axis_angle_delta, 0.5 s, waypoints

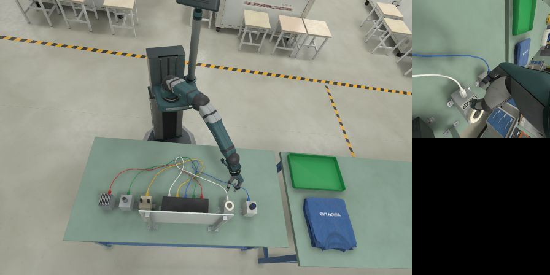R 782 209 951, 49 -46 -74, 20 89 -42, 24, tips 15 20 125, 15 75 126, 6 43 74. Base. Camera 1079 -236 2248, -45 26 -85, 29 95 14

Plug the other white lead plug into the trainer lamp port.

position: -4.6 0.2 8.5; rotation: -0.26 0.15 0.95 1.3; gripper: 3.9; thumb: 0.1 -1.1 0.0; index: 0.0 1.0 -0.1; middle: 0.0 0.0 0.0
base: 0.0 0.0 0.0
